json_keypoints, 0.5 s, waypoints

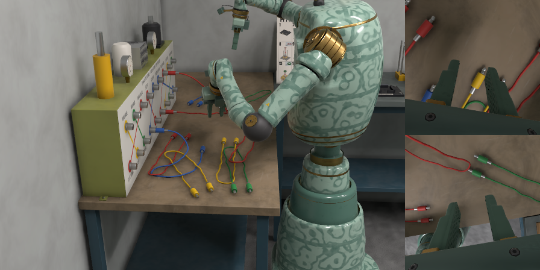R 372 -324 1115, 17 1 -98, 2 -100 -1, 34. L 423 33 939, 14 -40 -90, -95 -31 -1, 34. Base. Camera 240 1773 1586, 12 -91 -39, -99 -12 -3
{"right": {"points": [350.7, -325.5, 1233.3, 371.1, -297.5, 1115.3, 371.9, -351.0, 1114.9]}, "left": {"points": [406.0, 81.6, 1047.3, 397.3, 24.6, 938.7, 449.0, 41.6, 939.2]}, "base": [0.0, 0.0, 0.000]}

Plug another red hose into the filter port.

{"right": {"points": [351.2, -325.3, 1233.3, 371.6, -297.4, 1115.3, 372.4, -350.9, 1114.9]}, "left": {"points": [511.2, 82.1, 1019.6, 501.4, 25.5, 910.8, 553.4, 41.3, 911.5]}, "base": [0.2, 0.0, 0.000]}
